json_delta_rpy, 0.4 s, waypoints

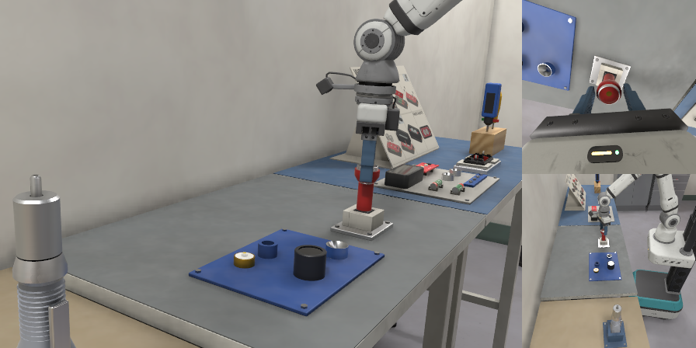R 503 135 908, 1 1 -100, 56 -83 0, 53. Camera -62 930 1121, 71 -67 -23, -68 -73 4

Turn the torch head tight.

{"arm": {"position": {"x": 0.0, "y": 0.0, "z": 0.4}, "rotation": {"roll": 0.0, "pitch": 0.0, "yaw": 12.0}, "grip": 0.46}}
